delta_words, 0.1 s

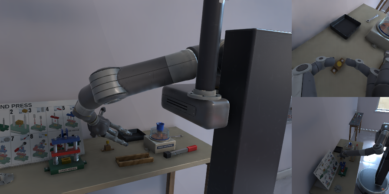R -182 481 1185, 32 71 63, 91 -5 -40, 27, tips 0 -27 158, 30 125 157, 0 24 160, -30 125 157. Base. Camera 558, 1 20 98, 100 -5 0

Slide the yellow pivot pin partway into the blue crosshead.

R down 14 near 1t500501501i500501500m500499500r500500500 B500500500
